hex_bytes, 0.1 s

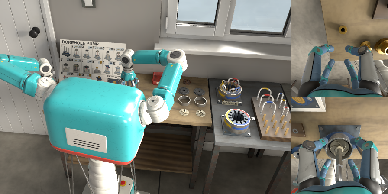R -85 1129 1421, -1 100 0, 63 1 -77, 74, tips 0 -45 123, 43 0 123, 0 42 123, -44 0 123. L -548 1187 1406, 0 100 -1, 80 0 60, 42, tips 0 28 123, 27 0 123, 0 -28 123, -27 0 123. Camera 1247, 1 65 76, 100 -2 0

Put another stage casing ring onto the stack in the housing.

8038096C48007FD7B828680079680186F800801800869801792800801800800800800800800A9E800800800800800800800800800800800800
